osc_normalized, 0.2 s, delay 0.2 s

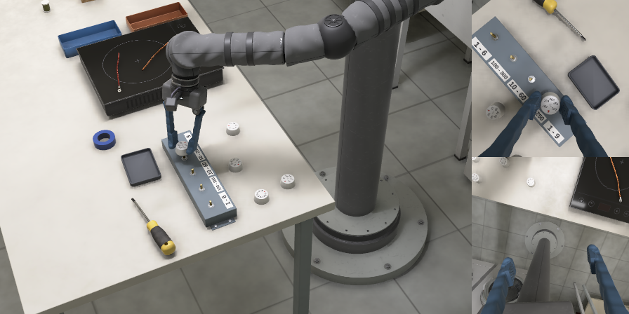R 327 -94 345, 0 0 -100, 11 -99 0, 124. L 705 -2 79, 24 10 -97, 38 -92 0, 33. Camera 1427 1086 1327, -45 -55 -71, -75 66 -4

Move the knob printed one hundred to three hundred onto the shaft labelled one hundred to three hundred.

[0.000, 0.000, 0.000, 0.000, 0.000, 0.000, -1.00, 0.042, 0.119, 0.001, -0.009, -0.002, -0.398, 1.00]
